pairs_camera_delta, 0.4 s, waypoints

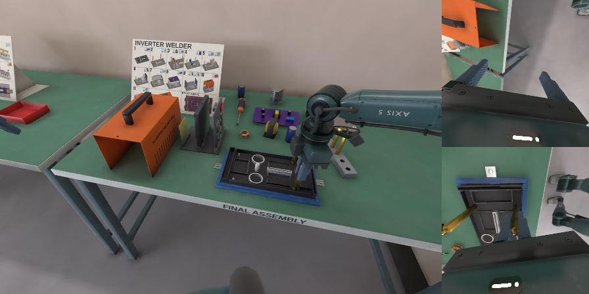R 214 70 549, 0 76 65, -1 65 -76, 12. L -377 22 327, 6 42 91, -26 88 -39, 110. Base. Head 6 41. Camera 1297, 0 -76 -65

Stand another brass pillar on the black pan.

R: position x=-1 y=+1 z=+1 rotation rx=-0.2 ry=+16.3 rz=+13.9 grip=+15 | L: position x=+0 y=+0 z=+0 | base forward=+0 left=+0 turn_left=+0.0
